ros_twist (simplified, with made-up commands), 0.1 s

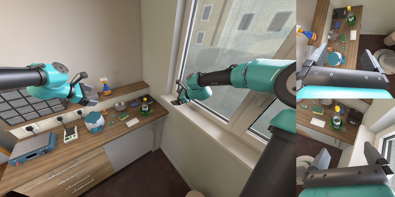R 621 -256 314, 62 45 -64, 75 -57 34, 94. L 541 259 416, 57 -50 -66, -82 -43 -38, 94. Camera 57 -8 735, 80 -7 -59, -9 -100 0

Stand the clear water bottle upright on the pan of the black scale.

right_twist: {linear: {x: 0.088, y: 0.181, z: -0.087}, angular: {x: 0.55, y: 0.03, z: 0.21}}
right_gripper: {position: 0.094}
left_twist: {linear: {x: 0.000, y: 0.001, z: 0.000}, angular: {x: 0.00, y: 0.00, z: 0.00}}
left_gripper: {position: 0.094}
